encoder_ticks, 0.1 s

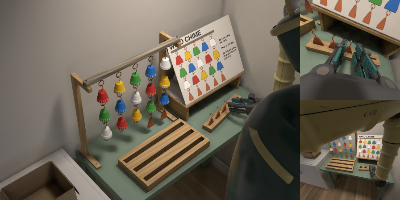R joints 102 33 -10 104 -51 69 -1, 691 -473 90, 87 26 -42, 29 -96 0, 26. Torso joints 826. Camera -308 685 1403, 63 -42 -66, -55 -83 1
3210,2424,1938,3230,1470,2838,2034,26,826

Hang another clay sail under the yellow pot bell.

3181,2417,1958,3199,1480,2832,2038,26,826
